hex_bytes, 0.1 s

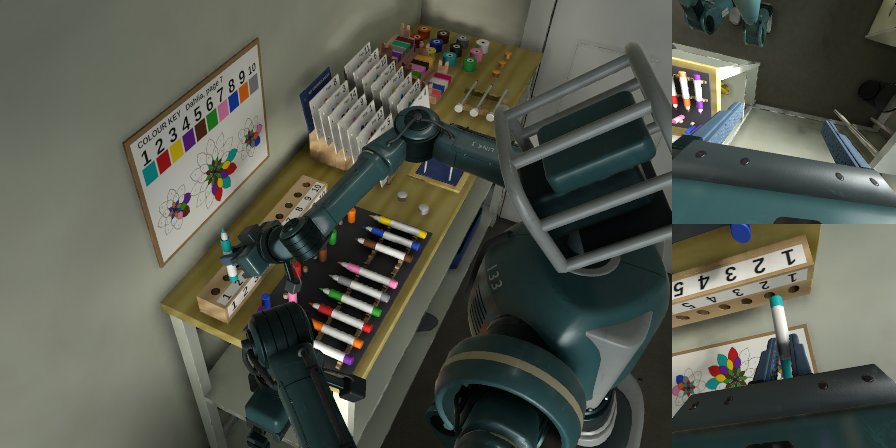R -203 883 809, -71 61 37, -46 -1 -89, 16. L -59 763 391, 0 100 0, -47 0 -88, 110. Base. Camera 1022, 0 70 71, 100 0 0

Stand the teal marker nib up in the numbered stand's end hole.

7DA84F8408027F27FEFFA800800800800800800000800800800
